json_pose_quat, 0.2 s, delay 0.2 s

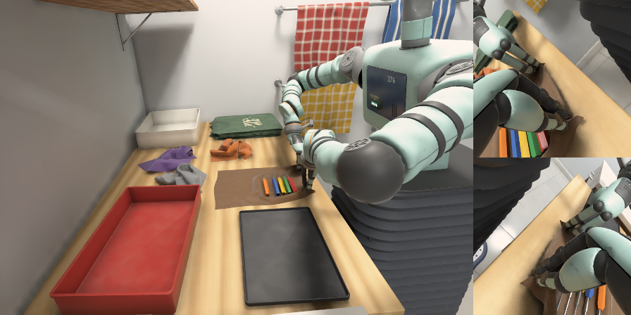R 298 -124 810, 0 0 -100, 2 100 0, 0, tips 13 34 105, 19 41 105, 5 42 106. L 303 0 808, 0 0 -100, 1 100 0, 0, tips 11 -33 106, 19 -42 105, 4 -43 106. Base. Camera 551 714 1258, -4 -90 -43, -100 7 -5
{"right": {"position": [0.298, -0.124, 0.810], "rotation": [0.001, -0.009, -1.000, -0.001], "gripper": 0.000, "thumb": [0.013, 0.034, 0.105], "index": [0.019, 0.041, 0.105], "middle": [0.005, 0.042, 0.106]}, "left": {"position": [0.303, 0.000, 0.808], "rotation": [0.001, 0.004, 1.000, 0.001], "gripper": 0.000, "thumb": [0.011, -0.033, 0.106], "index": [0.019, -0.042, 0.105], "middle": [0.004, -0.043, 0.106]}, "base": [0.000, 0.000, 0.000]}

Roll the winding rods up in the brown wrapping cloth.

{"right": {"position": [0.307, -0.124, 0.823], "thumb": [0.016, 0.064, 0.090], "index": [0.015, 0.022, 0.095], "middle": [0.004, 0.031, 0.100]}, "left": {"position": [0.311, 0.000, 0.821], "thumb": [0.016, -0.066, 0.091], "index": [0.015, -0.022, 0.094], "middle": [0.004, -0.032, 0.100]}}
